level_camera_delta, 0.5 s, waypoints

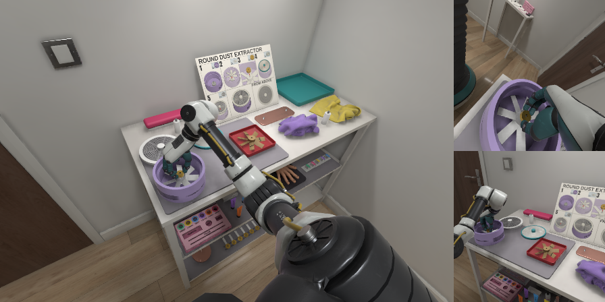R -137 560 472, 0 100 0, -87 0 -49, 17, tips 15 31 124, 24 63 126, 7 61 125, -10 40 63, -21 39 57. Base. Head -47 42. Camera 1425, 3 69 72, 100 -4 0

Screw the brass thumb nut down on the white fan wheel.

R501499499500546500485t502520493i498490497m500492497r500500495l500501496 B500500500 E501500
